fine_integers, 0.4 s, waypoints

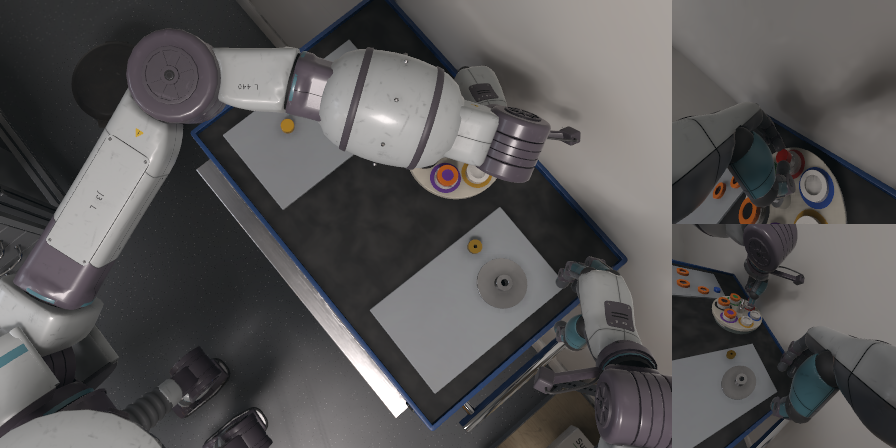R 770 -225 155, 1 0 -100, 82 57 1, 46, tips 21 25 153, 34 92 155, 9 91 155. L 886 106 70, 1 1 -100, -45 -89 -1, 8, tips 24 -37 132, 27 -76 135, 9 -55 79. Base. Camera 486 -25 1042, 10 13 -99, 77 -63 0
77035,-22466,15510,14463,27833,124,4646,2104,2454,15268,3386,9162,15506,928,9118,15472,88590,10551,7033,-30482,7206,-69,792,2449,-3698,13249,2699,-7558,13528,874,-5502,7950,0,0,0

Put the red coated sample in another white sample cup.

77023,-22492,15500,14463,27834,122,4686,2118,2428,15270,3388,9176,15503,925,9124,15468,88748,10614,6052,-30650,7299,-1842,0,2627,-5041,12730,2901,-6202,12914,875,-5505,7940,5,15,-1
